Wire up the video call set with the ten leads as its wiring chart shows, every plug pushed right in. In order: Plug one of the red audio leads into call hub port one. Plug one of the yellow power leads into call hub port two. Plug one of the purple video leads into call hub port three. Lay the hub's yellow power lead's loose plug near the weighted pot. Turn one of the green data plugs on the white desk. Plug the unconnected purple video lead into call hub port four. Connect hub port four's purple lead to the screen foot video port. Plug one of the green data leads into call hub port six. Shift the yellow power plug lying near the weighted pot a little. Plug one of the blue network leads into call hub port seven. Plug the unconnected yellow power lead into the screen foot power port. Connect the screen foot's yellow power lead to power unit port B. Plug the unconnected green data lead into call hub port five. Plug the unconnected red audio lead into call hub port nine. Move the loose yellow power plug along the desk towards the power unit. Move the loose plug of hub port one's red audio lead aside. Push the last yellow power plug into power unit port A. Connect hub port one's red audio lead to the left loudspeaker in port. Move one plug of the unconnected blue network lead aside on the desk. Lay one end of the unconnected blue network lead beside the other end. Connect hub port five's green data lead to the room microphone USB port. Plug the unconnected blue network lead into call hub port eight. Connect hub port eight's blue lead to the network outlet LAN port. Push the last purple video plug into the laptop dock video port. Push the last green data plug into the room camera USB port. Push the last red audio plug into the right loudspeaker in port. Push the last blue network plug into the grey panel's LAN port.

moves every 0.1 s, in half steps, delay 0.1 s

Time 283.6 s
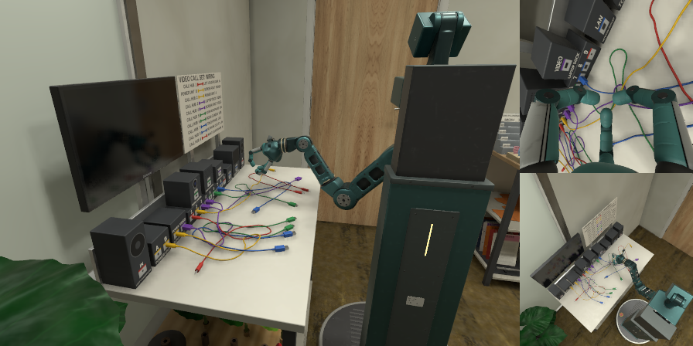C521 R495608549435575517572567481022t500481636i516509637m484509637e585623511

B554500499
B549500499
B544500499
B538500500
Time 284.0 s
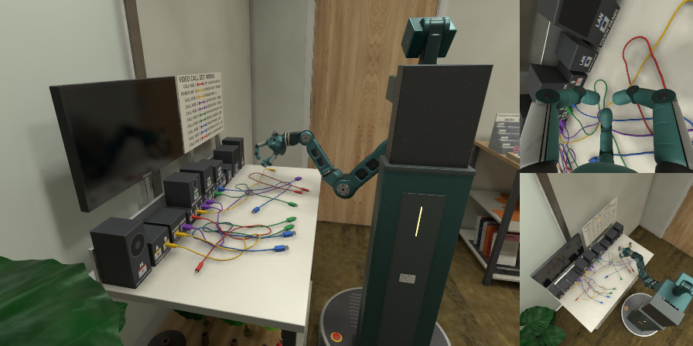C521 R501608573435575517572567481022t500481636i516509637m484509637e591623534

B532500500
B526500500
B520500500
B513500500
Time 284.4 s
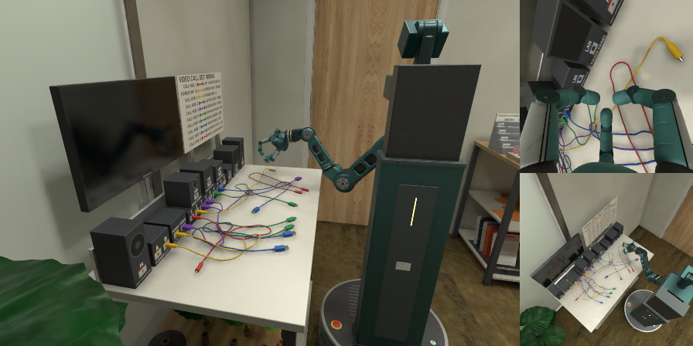C521 R505608587435575517572567481022t500481636i516509637m484509637e594623549

B506500500
hold
hold
R500498500
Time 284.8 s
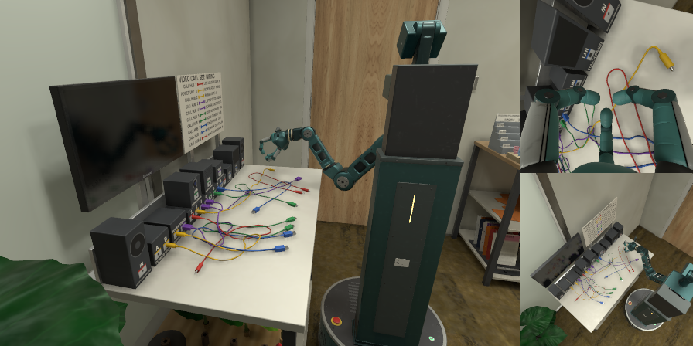C521 R505608590436575517572567481022t500481636i516509637m484509637e595623552

R502488501e500488500
R502470501e500470500
R500456500e497458501
R498450499e496456503
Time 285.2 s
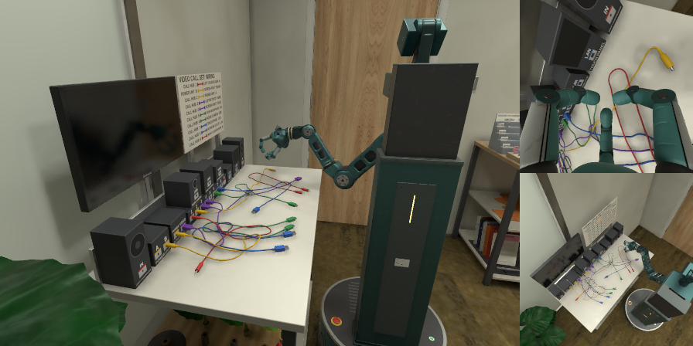C521 R505604590436575517572567481022t500481636i516509637m484509637e595620552

R500452500e496456503
R500460500e500460500
R500474500e506466496
R500490500e506482496
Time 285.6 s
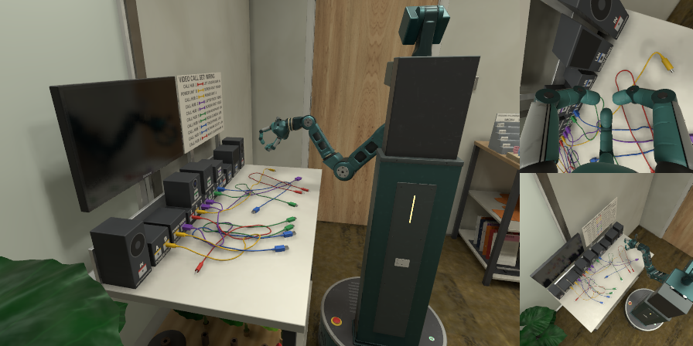C521 R505594590435575517572567481022t500481636i516509637m484509637e594610553

hold
hold
hold
hold
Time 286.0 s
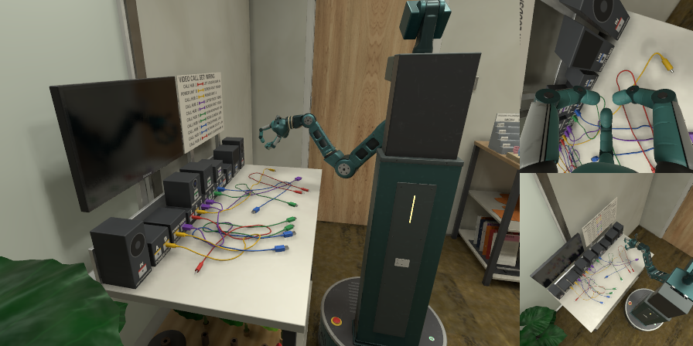C521 R505593590436575517572567481022t500481636i516509637m484509637e595608552

R505500482500496500500t500497500i503502500m497502500
R510502463501492498500
R515508436500486496500t500497500
R519514413500480496500
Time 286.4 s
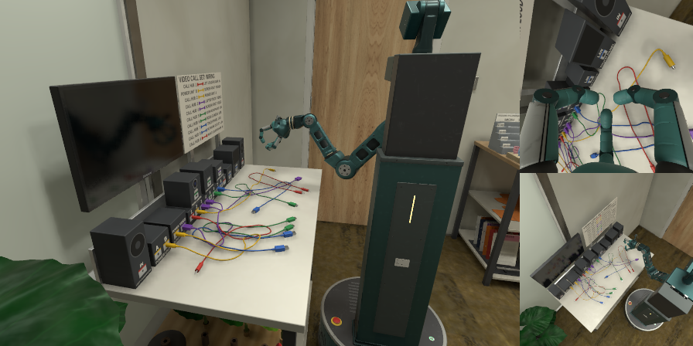C521 R506593586435575515573566483026t500479636i518511637m482511637e596609551

R522518399500478496500
R524520396501476494500
R525522398501476494500
R524524400501476494500
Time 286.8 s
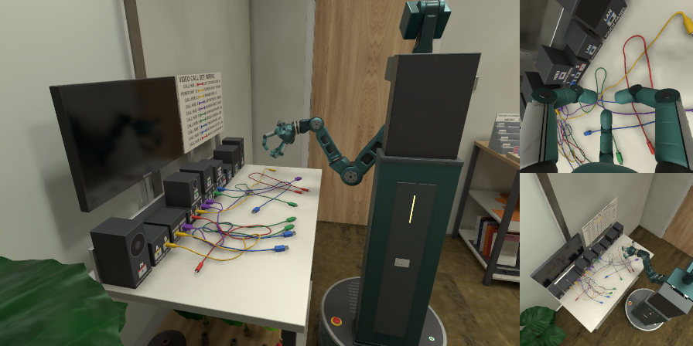C521 R511597565437577506577564496028t500477636i519511637m481511637e600614543

R521524401501478494500
R521526401499478493500
R522530399498476495500
R524532400500476496500
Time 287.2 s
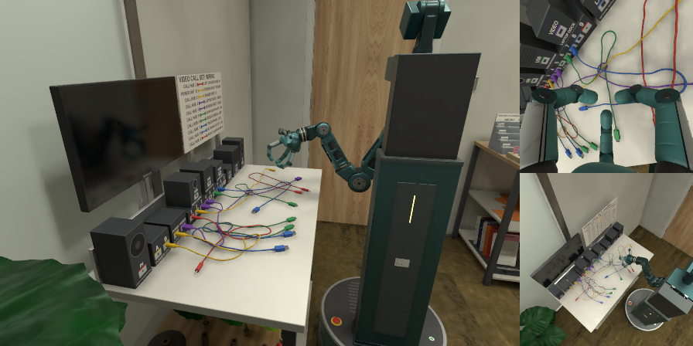C521 R516602543440580496579560510028t500477636i519511637m481511637e605618535

R524532400501478494500
R521534401501478494500
R520536403498478495500
R522538404498478495500
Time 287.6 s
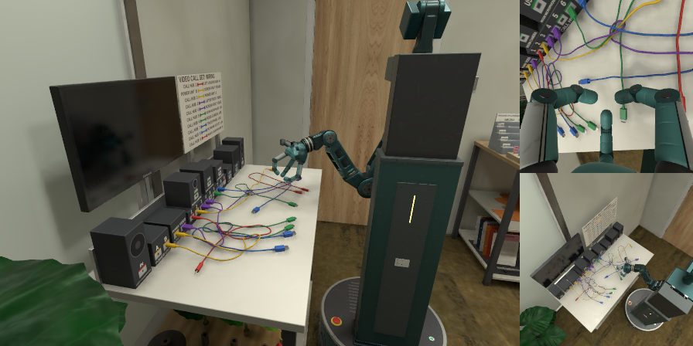C521 R521610520445582487579557524028t500477636i519511637m481511637e611621528

R523540402500476496500
R520540403500476496500
R520542407500478496500
R519540413500480496500
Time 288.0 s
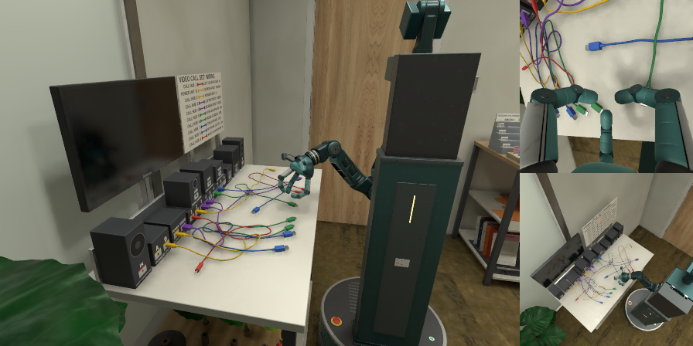C521 R526619498451584478576554537028t500477636i519511637m481511637e617623522

R515530436500486496500
R508518462499492497500
R505508482498496499500
hold
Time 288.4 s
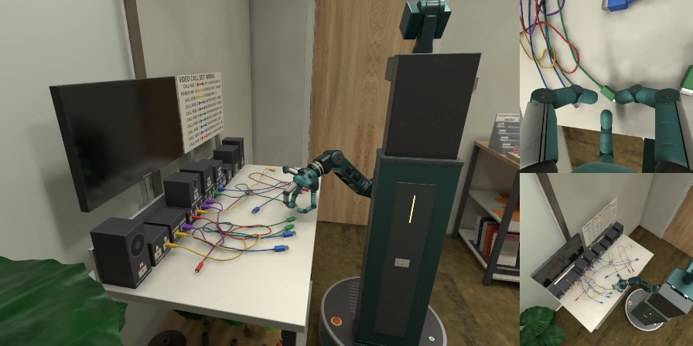C521 R529625484456586473573551546028t500477636i519511637m481511637e619623520

R500500500
hold
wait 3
R501500503
hold
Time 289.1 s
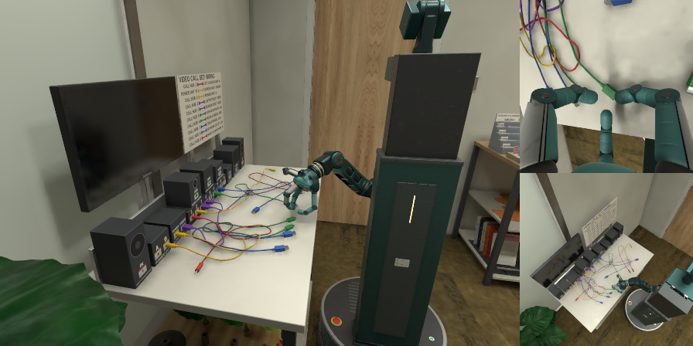C521 R529626483457586473573551546028t500477636i519511637m481511637e620623520

hold
hold
R494508495
R487518491
